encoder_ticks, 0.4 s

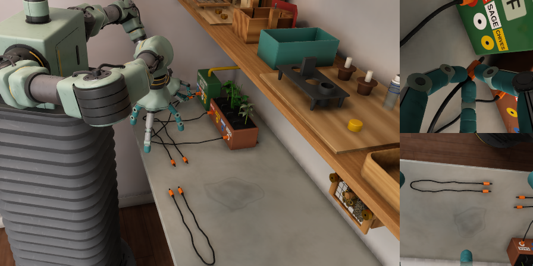R joints 107 35 -96 124 -109 103 146, 385 -121 1151, 0 0 -100, 0 100 0, 142, tips 0 -82 147, 71 41 147, -71 41 147. L joints 64 83 -121 108 7 -58 -38, 385 591 882, 60 42 -68, 56 38 73, 10, tips 0 19 146, 10 -2 145, -9 -2 144. Torso joints 489. Base. Camera 582 -1015 1765, -6 83 -56, 99 12 7
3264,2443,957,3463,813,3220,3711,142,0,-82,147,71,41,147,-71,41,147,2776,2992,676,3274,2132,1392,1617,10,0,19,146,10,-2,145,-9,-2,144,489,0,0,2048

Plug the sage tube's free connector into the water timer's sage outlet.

3264,2443,956,3461,812,3219,3709,142,0,-82,147,71,41,147,-71,41,147,2721,2985,690,3049,1811,1707,1693,0,0,19,146,-2,-1,139,2,-1,139,489,0,0,2048
